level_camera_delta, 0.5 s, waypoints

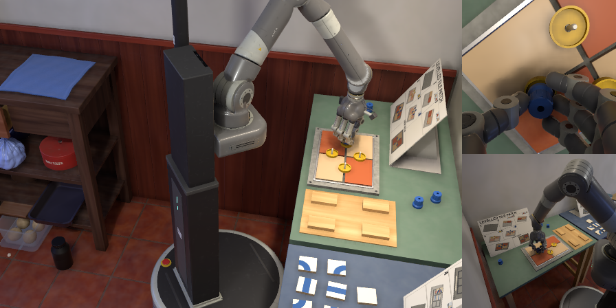R 469 1325 1765, 0 100 0, -75 0 -66, 25, tips 0 -23 176, 30 16 176, 0 25 179, -30 15 176. Base. Camera 1390, 0 63 78, 100 -1 0

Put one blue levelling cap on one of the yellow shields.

R500501499500598500485t500509497i500499500m500488497r500500500 B500500500
